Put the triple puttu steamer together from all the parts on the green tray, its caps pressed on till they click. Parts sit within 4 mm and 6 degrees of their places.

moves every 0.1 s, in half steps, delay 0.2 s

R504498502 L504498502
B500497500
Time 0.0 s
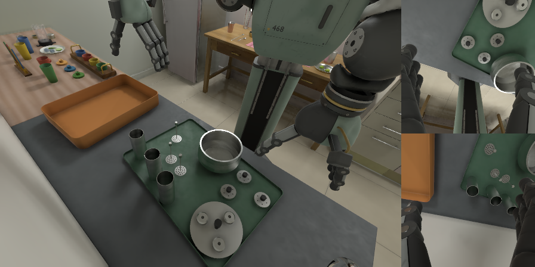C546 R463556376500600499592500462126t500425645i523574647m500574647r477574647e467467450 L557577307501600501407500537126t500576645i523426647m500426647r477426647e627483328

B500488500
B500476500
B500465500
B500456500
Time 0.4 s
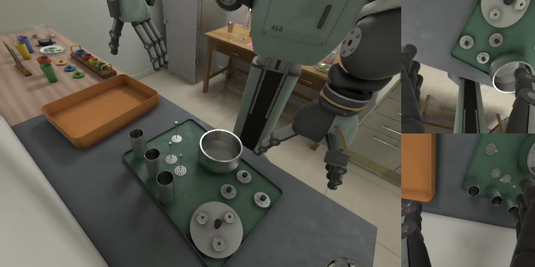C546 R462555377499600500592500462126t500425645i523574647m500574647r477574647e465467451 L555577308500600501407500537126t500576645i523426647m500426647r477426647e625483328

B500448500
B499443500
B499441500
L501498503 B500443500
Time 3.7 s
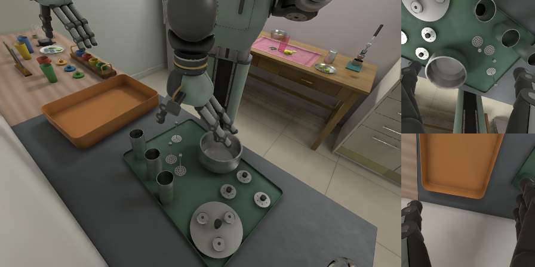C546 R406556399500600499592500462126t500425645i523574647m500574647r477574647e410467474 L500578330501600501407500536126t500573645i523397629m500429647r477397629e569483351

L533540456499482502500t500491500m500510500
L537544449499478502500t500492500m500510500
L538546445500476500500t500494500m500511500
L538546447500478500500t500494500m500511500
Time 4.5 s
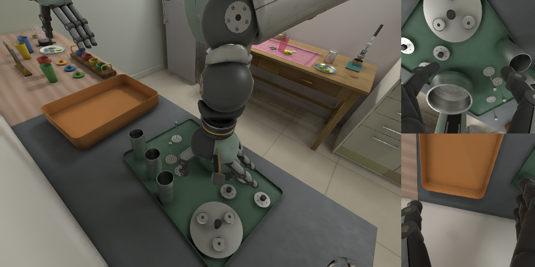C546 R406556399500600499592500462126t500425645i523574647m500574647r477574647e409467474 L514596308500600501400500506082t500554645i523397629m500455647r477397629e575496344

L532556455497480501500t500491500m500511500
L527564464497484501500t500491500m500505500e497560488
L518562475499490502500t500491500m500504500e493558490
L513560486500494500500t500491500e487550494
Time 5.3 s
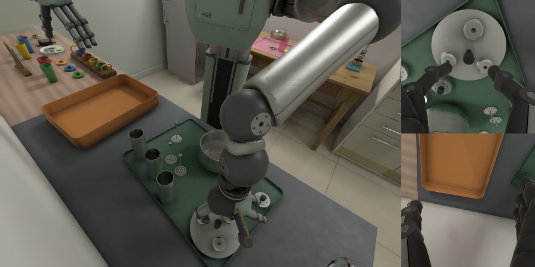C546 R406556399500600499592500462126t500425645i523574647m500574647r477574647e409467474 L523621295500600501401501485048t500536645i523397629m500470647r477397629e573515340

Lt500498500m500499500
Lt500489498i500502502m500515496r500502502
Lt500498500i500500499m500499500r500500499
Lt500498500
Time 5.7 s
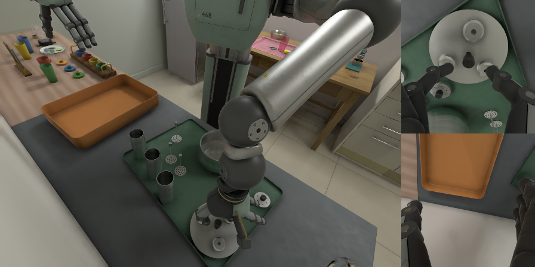C546 R406556399500600499592500462126t500425645i523574647m500574647r477574647e409467474 L523623295500600501401500485043t500534645i523397629m500473646r477397629e573517340

L504498502
L505496504i500498498r500498498
Li500498498r500498498
hold
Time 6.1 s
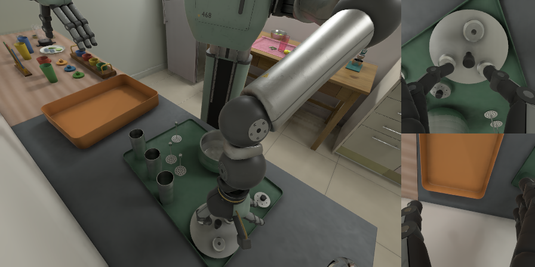C546 R406556399500600499592500462126t500425645i523574647m500574647r477574647e409467474 L523623295500600501401501485040t500530645i523401632m500472647r477401632e573517340

hold
L502512501t500498500i500496496m500503500r500496496
L501526503t500495500i500495496m500506500r500495496
L501534503t500492500m500509500
L501530503t500489500m500511500
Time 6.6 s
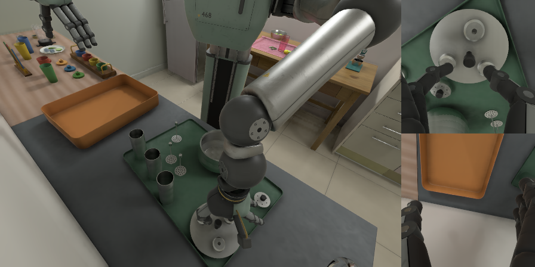C546 R406556399500600499592500462126t500425645i523574647m500574647r477574647e409467474 L523623295500600501401500485040t500530645i523402633m500472647r477402633e573517340

L501520503t500489500m500512500
L502508501t500489500m500505500
L504502502t500496501m500505500
Lt500497499i500499499m500508497r500499499
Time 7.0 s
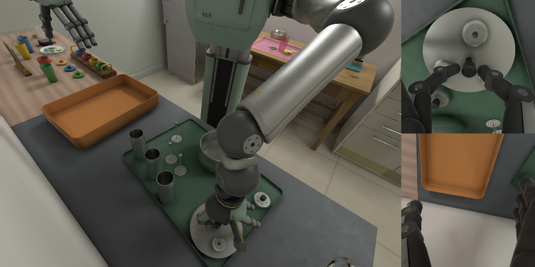C546 R406556399500600499592500462126t500425645i523574647m500574647r477574647e409467474 L523630295500600501401501485019t500520645i523399630m500483647r477399630e572521340

Lt500490495i500502502m500521491r500502502
L504500502t500483491i500505504m500530483r500505504
L502486501t500481491i500507506m500531483r500507506
L503466503t500480491i500507506m500531483r500507506
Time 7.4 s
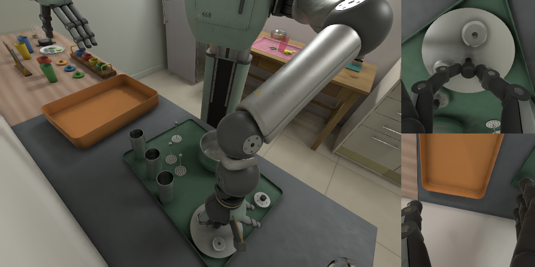C546 R406556399500600499592500462126t500425645i523574647m500574647r477574647e409467474 L523630295500600501401500485015t500518645i523399631m500485647r477399631e572522340

L502436510i500506505r500506505
L503412521i500506504r500506504
L505408542
L508418563
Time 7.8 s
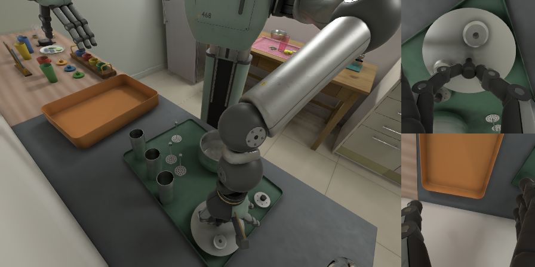C546 R406556399500600500592500462126t500425645i523574647m500574647r477574647e409467474 L523624296500600501401501485013t500518644i523407637m500486646r477407637e574517340

L509430581503500499500i500504502r500504502
L511444591i500505503r500505503
L510458597
L510464603i500505502m500530484r500505502e529474509
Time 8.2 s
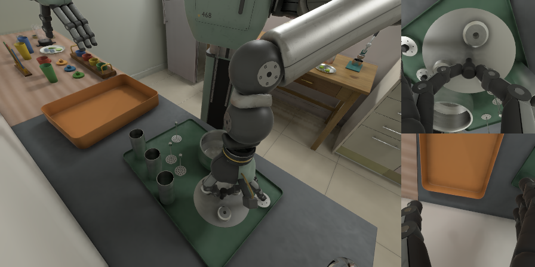C546 R406556399500600500592500462126t500425645i523574647m500574647r477574647e409467474 L524606308501600500401501485013t500518644i523412640m500486646r477412640e585505341

L510472603
L512478604501500498500
L511488606i500504502r500504502e509488504
L511496600e497478507
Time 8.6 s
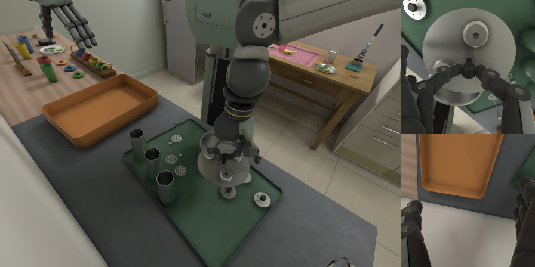C546 R406556399500600500592500462126t500425645i523574647m500574647r477574647e409467474 L526598330501600500401501485013t500518644i523418643m500486646r477418643e594499343

L509510581503500499500e487482505
L507522561
L504532535
L503534517
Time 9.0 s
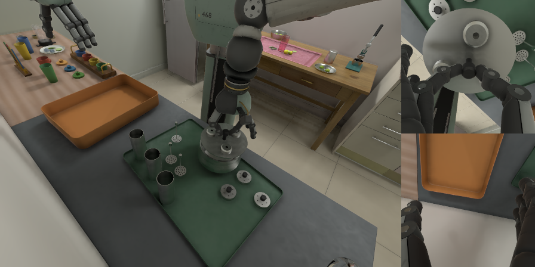C546 R406556399500600499592500462126t500425645i523574647m500574647r477574647e409467474 L529598351502600500401502485013t500517644i523422645m500486646r477422645e594496344

L504520506
hold
L501496503
hold
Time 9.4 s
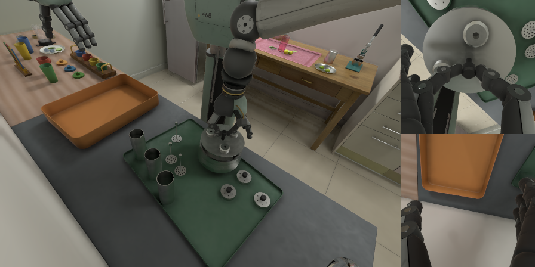C546 R406556399500600500592500462126t500425645i523574647m500574647r477574647e409467474 L529605355502600501401502485013t500517644i523422645m500486646r477422645e592500343

hold
hold
L503506499
L503514497497500501500
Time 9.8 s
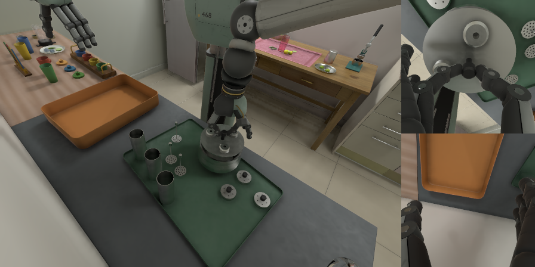C546 R406556399500600499592500462126t500425645i523574647m500574647r477574647e409467474 L529605356502600501401502485013t500517644i523422645m500486646r477422645e592500343

L503518499
L502518501
L501512503
L501506503
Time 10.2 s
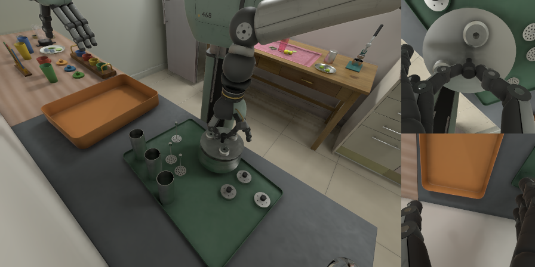C546 R406556399500600499592500462126t500425645i523574647m500574647r477574647e409467474 L529608355502600500401502485013t500517644i523422645m500486646r477422645e592502342

hold
hold
L504502502t500485494m500523489
Lt500495498m500508497
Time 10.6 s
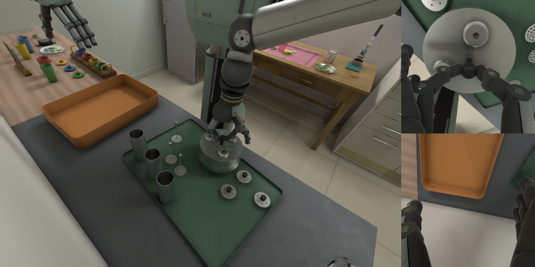C546 R406556399500600499592500462126t500425645i523574647m500574647r477574647e409467474 L529610355502600500401502485013t500517644i523422645m500486646r477422645e591503342

Lt500501500m500500501
L502500501m500499500
Lt500501500
L504498502m500500499
L504496502t500503500m500498500
L502492501t500507500i500492496m500492500r500492496
L502478501t500512500i500486492m500489500r500486492
L502464501t500513500i500484491m500487500r500484491
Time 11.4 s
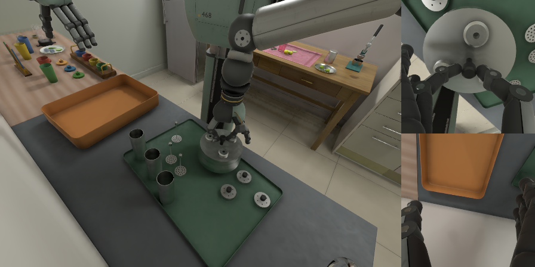C546 R406556399500600499592500462126t500425645i523574647m500574647r477574647e409467474 L529610355502600500401502485019t500520645i523422645m500484646r477422645e591503342

L496456500t500512500i500485490m500488500r500485490
L485452495t500512500i500489491m500488500r500489491e491466509
L464456488t500512500i500495495m500488500r500495495
L441462480i500494494m500490500r500494494
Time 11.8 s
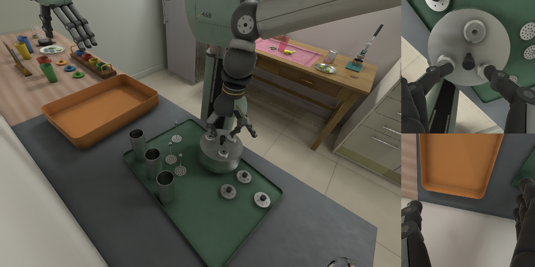C546 R406556399500600499592500462126t500425645i523574647m500574647r477574647e409467474 L528603355502600500401502485044t500533645i523405636m500470647r477405636e593499343

L424472474i500493494r500493494
L415480470
L409486469t500501500i500496496r500496496
L409492469
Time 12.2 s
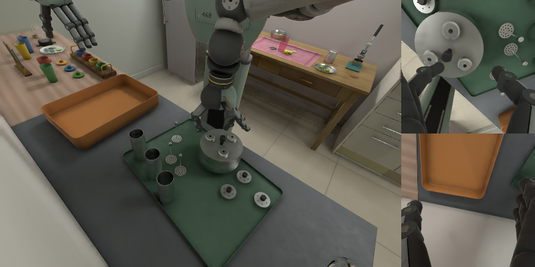C546 R406556399500600499592500462126t500425645i523574647m500574647r477574647e410467474 L516595350502600500401502485067t500543645i523402633m500459647r477402633e583494344

L411498468501500503500
L411504468
L413510469
L420518472
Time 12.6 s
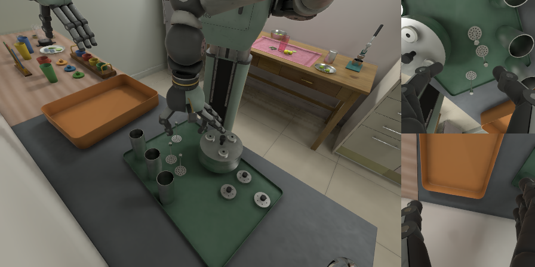C546 R406556399500600499592500462126t500425645i523574647m500574647r477574647e409467474 L495594343502600501401502485069t500544645i523398629m500458647r477398629e564495347

L439528479
L459534483
L482536492
L495534498
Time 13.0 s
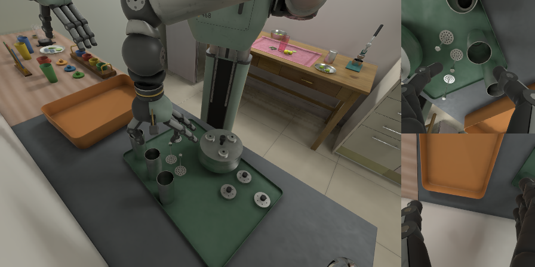C546 R406556399500600499592500462126t500425645i523574647m500574647r477574647e410467474 L478598337502600502401502485069t500544645i523398629m500458647r477398629e546501352

L500522500
hold
L504498502
hold
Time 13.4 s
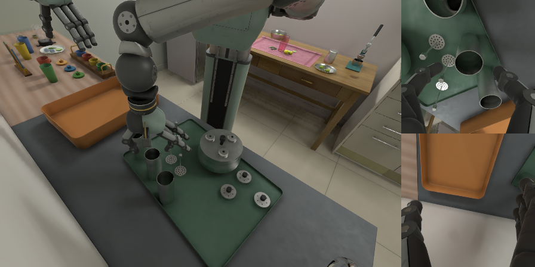C546 R406556399500600499592500462126t500425645i523574647m500574647r477574647e410467474 L475606336501600501401501485069t500544645i523398629m500458647r477398629e542506353

hold
hold
L503512503499500502500t500496500m500503500
L503528503t500493500m500507500
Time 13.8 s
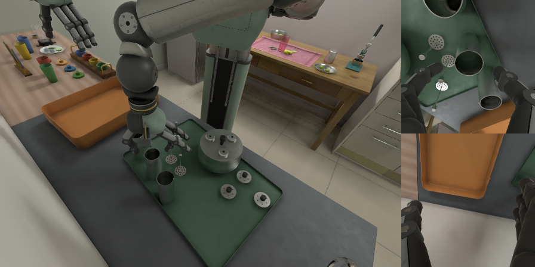C546 R406556399500600499592500462126t500425645i523574647m500574647r477574647e410467474 L475606336501600501401501485069t500544645i523398629m500458647r477398629e542506353

L503536503t500490500m500510500
L501534503t500488500m500512500
L504524502t500488500m500512500
L504512502t500498500i500500501m500504500r500500501
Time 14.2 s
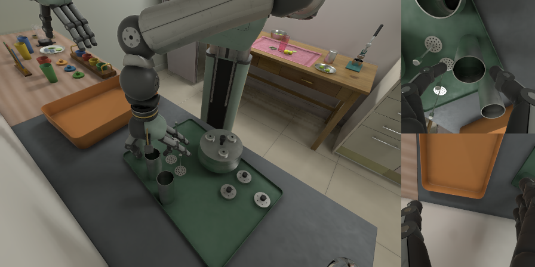C546 R406556399500600499592500462126t500425645i523574647m500574647r477574647e410467474 L475612337500600501401501485055t500537645i523398629m500465647r477398629e542509352

Lt500493498i500503503m500511497r500503503
Lt500487497i500506505m500520494r500506505
Lt500483495i500506505m500524492r500506505
L502498501t500484496i500506505r500506505
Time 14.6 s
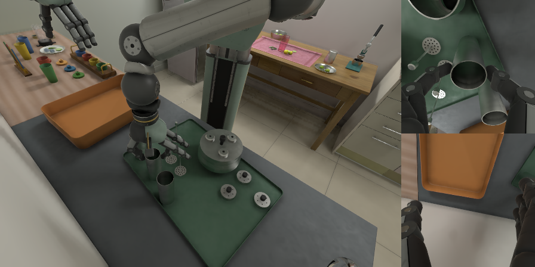C546 R406556399500600499592500462126t500425645i523574647m500574647r477574647e410467474 L475614337500600501401501485042t500531645i523399630m500472646r477399630e541511352

L502484501t500483496i500506505m500524493r500506505
L504464502t500484496i500507505r500507505
L509436504i500507505m500525492r500507505e512456503
L518414508i500506504r500506504
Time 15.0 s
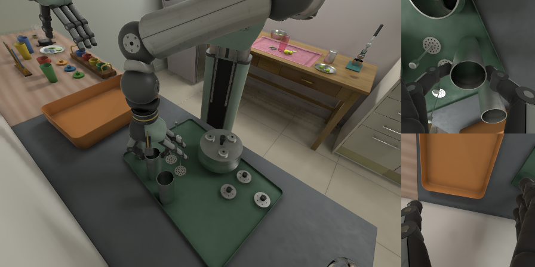C546 R406556399500600500592500462126t500425645i523574647m500574647r477574647e410467474 L474612336500600501401501485040t500530644i523406636m500472646r477406636e541510352

L532404512i500506504r500506504
L547406517
L565416526
L579430530e577440496
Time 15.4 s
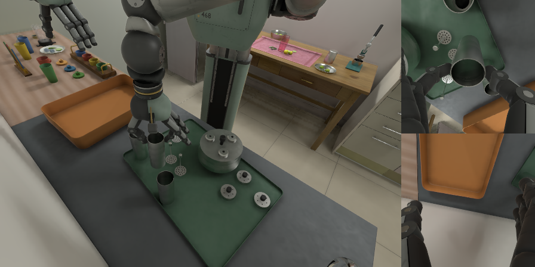C546 R406556399500600499592500462126t500425645i523574647m500574647r477574647e410467474 L479594338500600500401500485040t500530644i523414641m500472646r477414641e548499352

L588442534e583440501
L595454537e588454501
L596468540e591472498
L601474540e595482499
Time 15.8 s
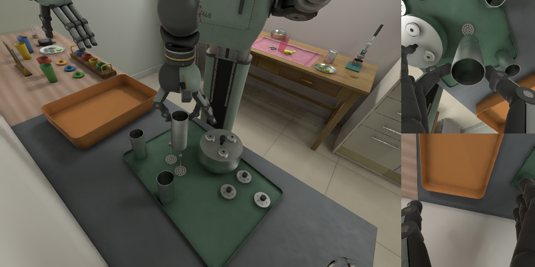C546 R406556399500600499592500462126t500425645i523574647m500574647r477574647e410467474 L496579345500600500401500485040t500530644i523415643m500472646r477415643e566485350

L603482539e596490502
L602488538e591484513
L597500538e583480520
L593512538e578496516
